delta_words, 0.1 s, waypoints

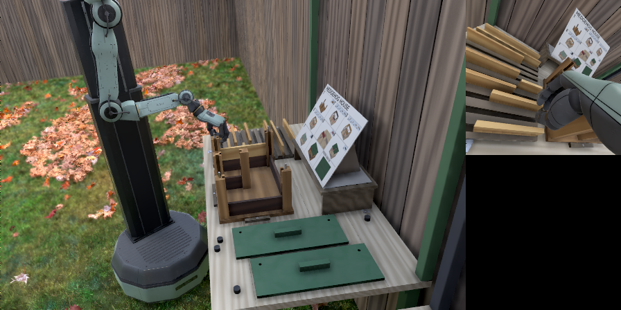R -140 786 1572, 6 100 -3, 97 -7 -25, 14, tips 19 40 149, 30 73 150, 8 73 150, -13 49 80. Base. Camera 897, -5 49 87, 100 9 0

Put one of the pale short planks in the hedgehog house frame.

R left 15 down 10 away 16 tipaway 1 ccw 10 close 1t499500500i500500500m500500500r500500499 B500500500
